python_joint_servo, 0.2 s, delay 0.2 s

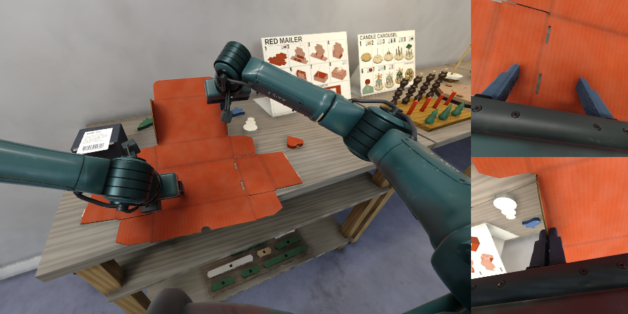R joints 81 26 -66 82 -135 82 -128, 664 -148 138, 67 -5 -74, 6 100 -1, 3. L joints 111 22 -124 118 -124 63 -74, 473 66 18, 58 -3 -82, -5 -100 0, 89. Torso joints 270. Base. Camera 109 -24 408, 74 -21 -64, -28 -96 0
right.servo_j([1.405, 0.462, -1.161, 1.425, -2.364, 1.436, -2.240])
right.gripper.move(0.003)
left.servo_j([1.938, 0.384, -2.160, 2.066, -2.159, 1.093, -1.291])
left.gripper.move(0.089)
torso.move(0.270)
base.move(0.000, 0.000, 0.000)

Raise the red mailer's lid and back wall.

right.servo_j([1.391, 0.610, -1.149, 1.875, -2.375, 1.613, -2.016])
right.gripper.move(0.005)
left.servo_j([1.916, 0.375, -2.172, 2.043, -2.155, 1.077, -1.301])
left.gripper.move(0.090)
torso.move(0.269)
